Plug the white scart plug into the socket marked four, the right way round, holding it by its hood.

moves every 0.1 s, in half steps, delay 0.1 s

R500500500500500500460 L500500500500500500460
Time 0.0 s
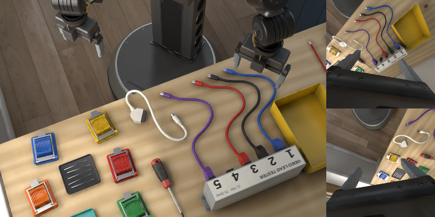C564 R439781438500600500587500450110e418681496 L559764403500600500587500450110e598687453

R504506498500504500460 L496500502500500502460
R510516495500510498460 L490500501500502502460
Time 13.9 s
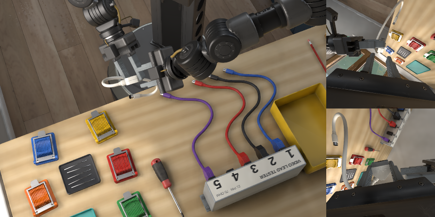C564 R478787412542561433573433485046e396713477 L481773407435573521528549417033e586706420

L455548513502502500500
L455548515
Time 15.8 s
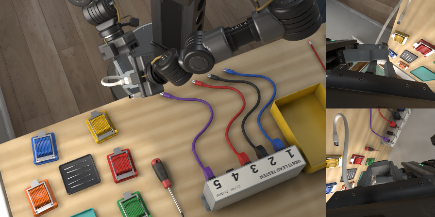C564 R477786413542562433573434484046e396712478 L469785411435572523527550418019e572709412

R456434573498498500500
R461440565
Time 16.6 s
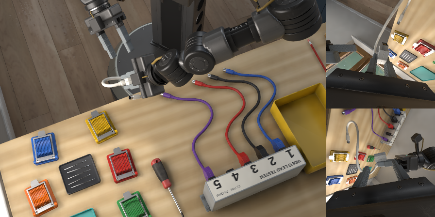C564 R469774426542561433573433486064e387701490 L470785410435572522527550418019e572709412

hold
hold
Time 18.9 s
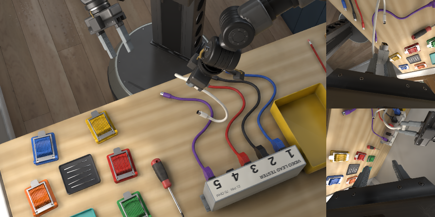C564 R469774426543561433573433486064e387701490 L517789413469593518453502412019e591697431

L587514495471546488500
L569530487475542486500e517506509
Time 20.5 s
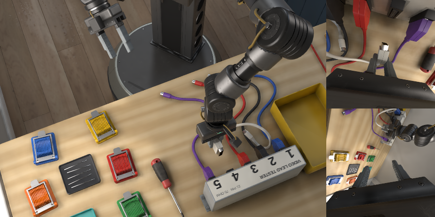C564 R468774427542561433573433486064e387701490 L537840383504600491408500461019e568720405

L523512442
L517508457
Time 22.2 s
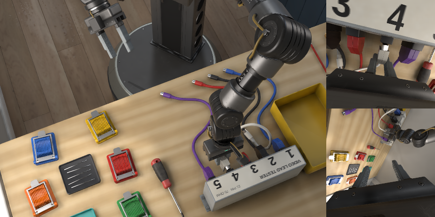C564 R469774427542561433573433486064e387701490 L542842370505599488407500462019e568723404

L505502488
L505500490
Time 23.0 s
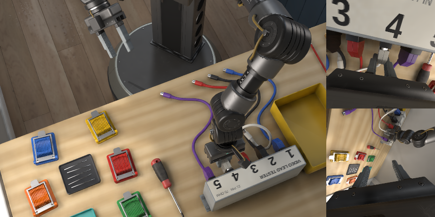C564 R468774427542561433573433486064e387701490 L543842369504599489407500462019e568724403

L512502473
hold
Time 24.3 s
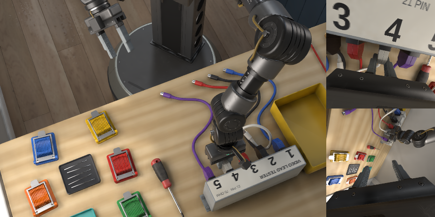C564 R469774427542561433573433486064e387701490 L543842367505599488407500462019e568724403

R500500498
hold
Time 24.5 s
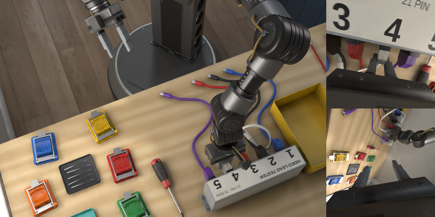C564 R468774427542561433573433486064e387701490 L543842367505599489407500462019e567724403

hold
hold
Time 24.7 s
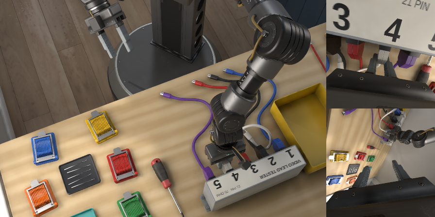C564 R468774427542561433573433486064e387701490 L543842367505599489407500462019e567724403

hold
hold
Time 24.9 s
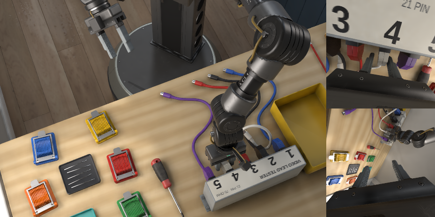C564 R469774426542561433573433486064e387701490 L544842367505599488407501463036e567724403

L500494502
L500486502
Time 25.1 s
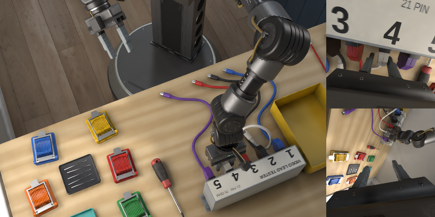C564 R469774426542561433573433486064e387701490 L544843367505599488407501463036e567724403

L498474502
L498454506
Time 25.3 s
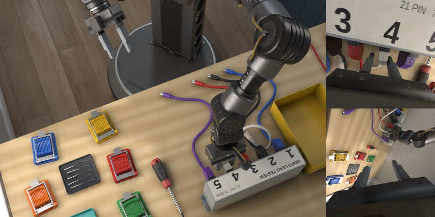C564 R469774426542561433573433486064e387701490 L544841367505599488407501463036e567724403

L497434508
L497414510
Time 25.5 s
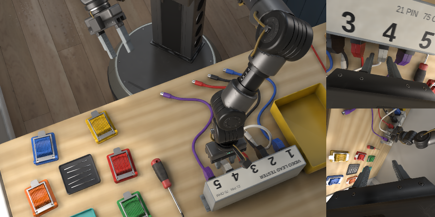C564 R469774426542561433573433486064e387701490 L543836367505599488407501463036e568721405

L495406510e525446534
L495404510e533454537
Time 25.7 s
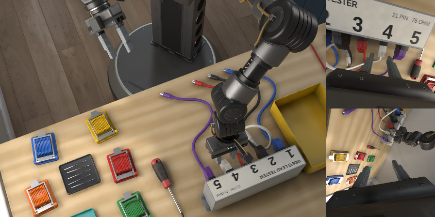C564 R469774426542561433573433486064e387701490 L543828368505599488407500463036e569716407

L495408508500500500500
L498426504
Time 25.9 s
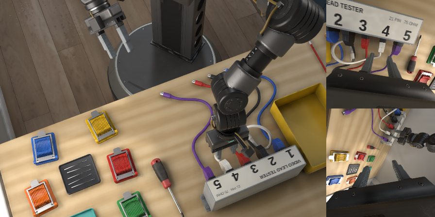C564 R469774426543561433573433486064e387701490 L543819369505599488407500463036e573711411

L498448504
L500474504
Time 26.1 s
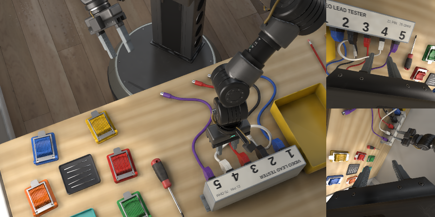C564 R469774426542561433573433486064e387701490 L542812369505599487407500463036e574707414

hold
hold
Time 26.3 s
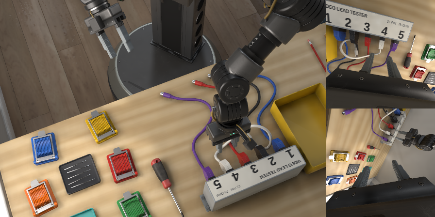C564 R468774426542561433573433486064e387701490 L542810370505599488407500463036e575705415

hold
hold
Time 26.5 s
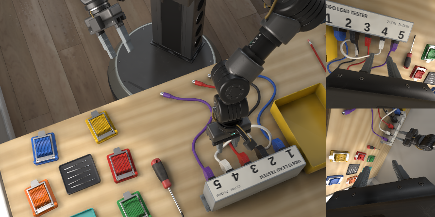C564 R469774426542561433573433486064e387701490 L542810370505599488407500463036e575705415

hold
hold
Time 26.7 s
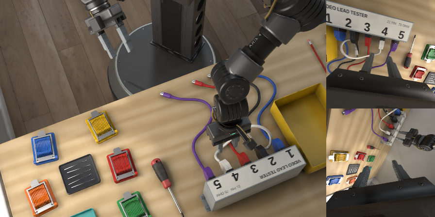C564 R469774426542561433573433486064e387701490 L542810370505599488407500463036e575705415

hold
hold
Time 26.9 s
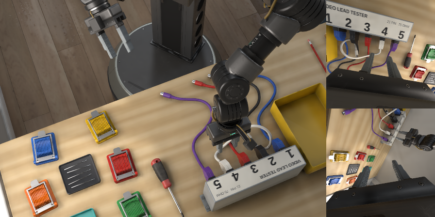C564 R469774426542561433573433486064e387701490 L542810370505599488407500463036e574705415

hold
hold
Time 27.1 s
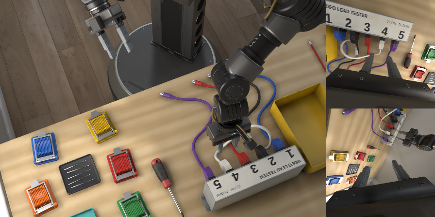C564 R469774426542561433573433486064e387701490 L542810370505599488407500463036e574705415

done
